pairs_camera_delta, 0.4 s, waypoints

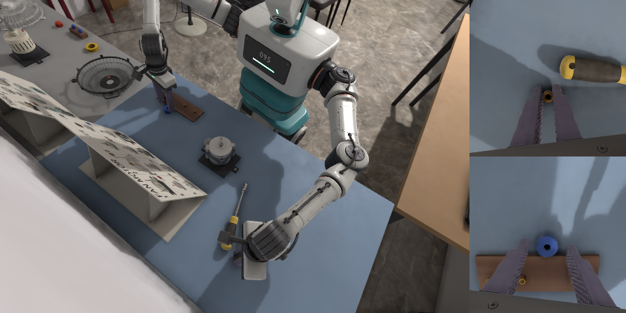R -276 -211 952, -8 52 85, -71 -63 32, 56. L 9 298 694, -25 50 83, 2 -86 52, 15. Base. Camera 1715, 8 -52 -85

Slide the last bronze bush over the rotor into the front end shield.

R: position x=+0 y=+0 z=+0 | L: position x=+1 y=-9 z=-14 grip=-15 | base forward=+0 left=+0 turn_left=+0.0
